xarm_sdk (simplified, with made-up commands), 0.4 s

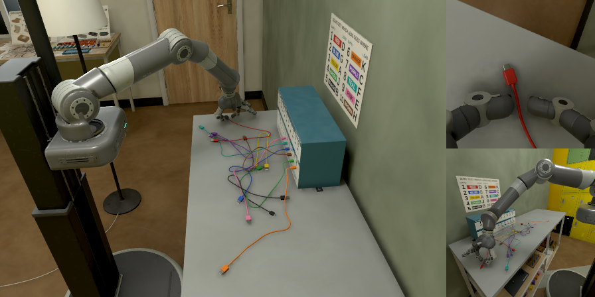R 558 578 17, 1 36 -93, 95 30 12, 12, tips 0 -19 158, 30 123 159, 0 17 160, -30 124 157. Base. Camera 509 -1015 893, 0 83 -55, 100 -4 -5
arm.set_servo_cartesian([558.1, 577.9, 17.3, 172.5, -19.6, 110.2])
arm.set_gripper_position(70)
arm.move_thumb(0.0, -19.1, 157.9)
arm.move_index(30.3, 122.9, 158.7)
arm.move_middle(0.0, 16.6, 160.1)
arm.move_ring(-30.3, 124.4, 156.8)
base.move(0.0, 0.0, 0.0)

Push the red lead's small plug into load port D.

arm.set_servo_cartesian([564.4, 557.7, 32.6, 178.9, -15.4, 107.8])
arm.move_thumb(0.0, -18.8, 157.2)
arm.move_index(30.3, 124.7, 157.0)
arm.move_middle(0.0, 16.5, 160.2)
arm.move_ring(-30.3, 124.4, 157.1)
base.move(-0.1, 0.0, 0.0)
